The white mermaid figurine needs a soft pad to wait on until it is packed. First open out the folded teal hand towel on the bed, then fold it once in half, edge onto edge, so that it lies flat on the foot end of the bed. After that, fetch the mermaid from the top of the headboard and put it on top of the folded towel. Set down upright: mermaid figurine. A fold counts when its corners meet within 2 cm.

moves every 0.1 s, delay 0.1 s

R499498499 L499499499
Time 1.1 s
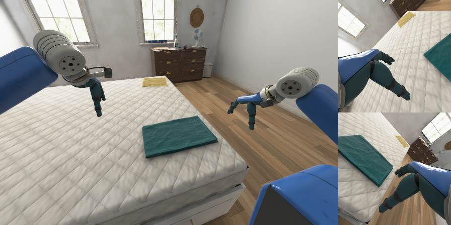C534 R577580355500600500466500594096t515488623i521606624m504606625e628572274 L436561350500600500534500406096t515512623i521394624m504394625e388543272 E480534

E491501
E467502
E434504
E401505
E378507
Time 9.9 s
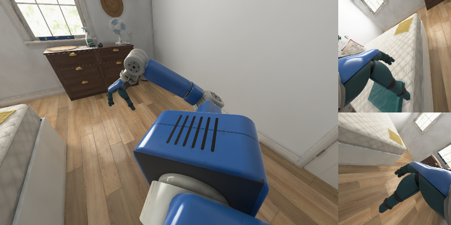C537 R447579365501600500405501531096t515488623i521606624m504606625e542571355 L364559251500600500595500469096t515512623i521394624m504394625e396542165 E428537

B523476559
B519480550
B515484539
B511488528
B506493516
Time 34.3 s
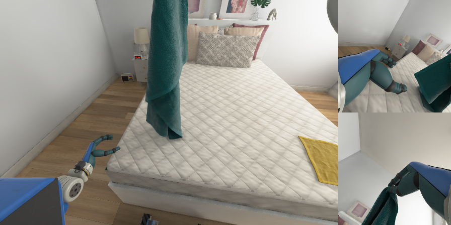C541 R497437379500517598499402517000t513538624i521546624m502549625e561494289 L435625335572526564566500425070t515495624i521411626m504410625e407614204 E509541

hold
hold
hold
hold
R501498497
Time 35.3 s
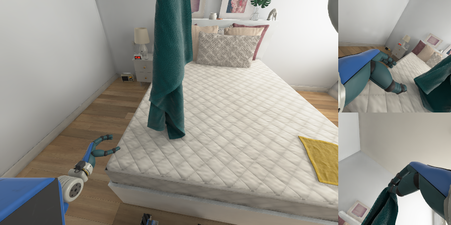C541 R497437379500517598499402517000t513538624i521546624m502549625e561494289 L435625335572526564566500425070t515495624i521411626m504410625e407614204 E509541

hold
hold
hold
hold
hold
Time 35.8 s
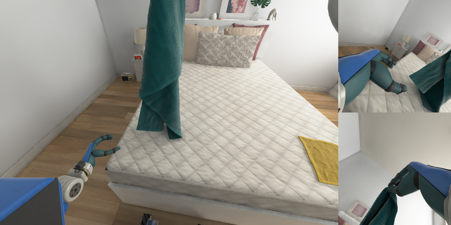C541 R497437379500517598499402517000t513538624i521546624m502549625e561494289 L435625335572526564566500425070t515495624i521411626m504410625e407614204 E509541

hold
hold
hold
hold
hold
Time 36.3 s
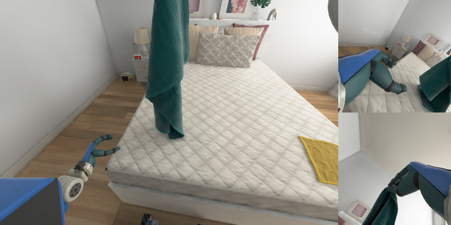C541 R497437379500517598499402517000t513538624i521546624m502549625e561494289 L435625335572526564566500425070t515495624i521411626m504410625e407614204 E509541

hold
hold
hold
hold
hold
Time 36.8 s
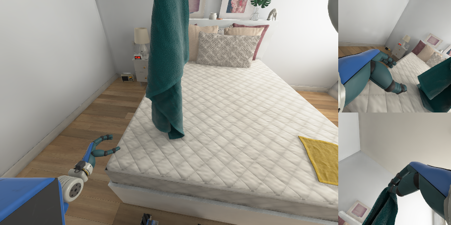C541 R497437379500517598499402517000t513538624i521546624m502549625e561494289 L435625335572526564566500425070t515495624i521411626m504410625e407614204 E509541

hold
hold
hold
hold
hold
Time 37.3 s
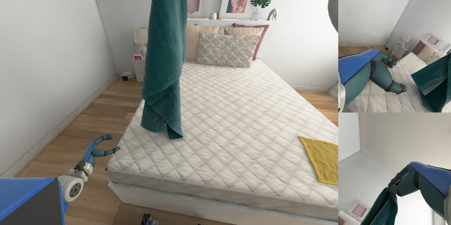C541 R497437379500517598499402517000t513538624i521546624m502549625e561494289 L435625335572526564566500425070t515495624i521411626m504410625e407614204 E509541

hold
hold
hold
hold
hold
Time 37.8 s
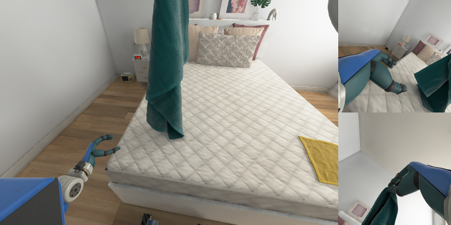C541 R497437379500517598499402517000t513538624i521546624m502549625e561494289 L435625335572526564566500425070t515495624i521411626m504410625e407614204 E509541

hold
hold
hold
hold
hold
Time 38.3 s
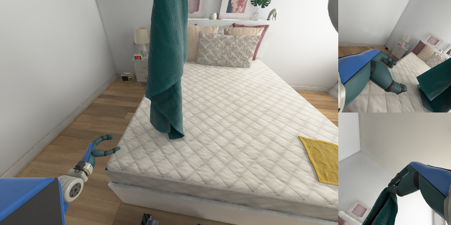C541 R497437379500517598499402517000t513538624i521546624m502549625e561494289 L435625335572526564566500425070t515495624i521411626m504410625e407614204 E509541

hold
hold
hold
hold
hold
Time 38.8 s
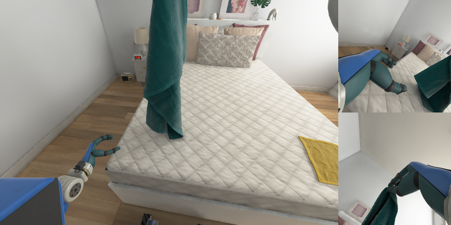C541 R497437379500517598499402517000t513538624i521546624m502549625e561494289 L435625335572526564566500425070t515495624i521411626m504410625e407614204 E509541

hold
hold
hold
hold
hold
